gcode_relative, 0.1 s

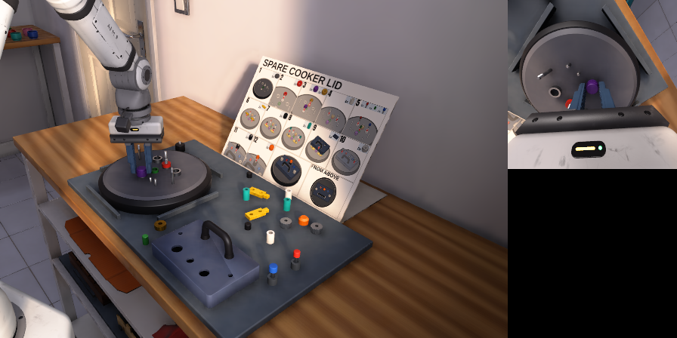R 552 95 73, 0 0 -100, -50 87 0, 24. Base. Camera -113 -517 557, 79 38 -48, 45 -89 3

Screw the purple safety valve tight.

G91 G1 X0.0 Y0.0 Z0.0 A0.0 B0.0 C-0.2 S38.7
